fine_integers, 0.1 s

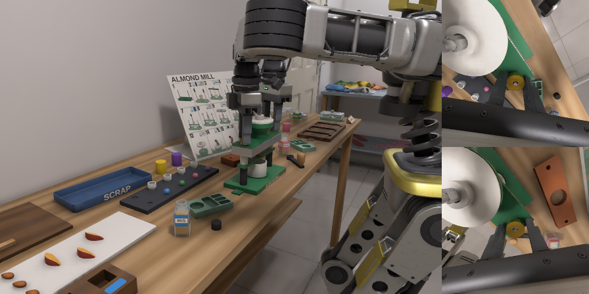R 351 -41 963, 0 0 -100, 72 -69 0, 37. L 396 113 962, 0 0 -100, -44 90 0, 27. Base. Camera 231 891 1193, 27 -91 -31, -96 -28 0
35146,-4146,96272,-28876,-12313,-37,3691,39626,11302,96195,-7109,30563,37,2705,0,0,0

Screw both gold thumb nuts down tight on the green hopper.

35152,-4132,96289,-24870,-19148,-26,3691,39537,11283,96295,772,31451,25,1892,0,-2,-4
